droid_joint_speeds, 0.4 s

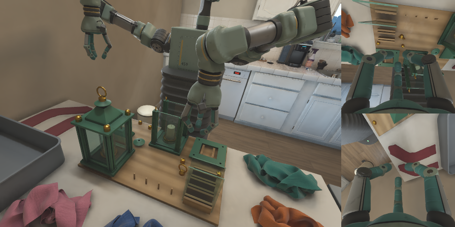R joints 144 67 -123 115 -107 122 -121, 370 -371 361, 0 0 -100, 55 -83 0, 34, tips 0 -25 146, 22 13 146, -22 13 146. L joints 116 25 -121 91 -89 86 -24, 529 138 245, -2 -1 -100, 59 -81 0, 23, tips 0 20 146, 17 -10 146, -17 -10 146. Torso joints 392. Base. Camera 963 186 530, -83 -27 -50, -36 93 9

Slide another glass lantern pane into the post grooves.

[0.01, 0.00, 0.00, 0.00, 0.00, 0.01, 0.00, 0.76, 0.000, 0.000, 0.000, 0.000, 0.000, 0.000, 0.000, 0.000, 0.000, -0.13, -0.12, -0.16, -0.76, 0.11, 0.11, 1.02, 0.83, 0.000, 0.000, 0.000, 0.000, 0.000, 0.000, 0.000, 0.000, 0.000, -0.002, 0.000, 0.000, 0.000]
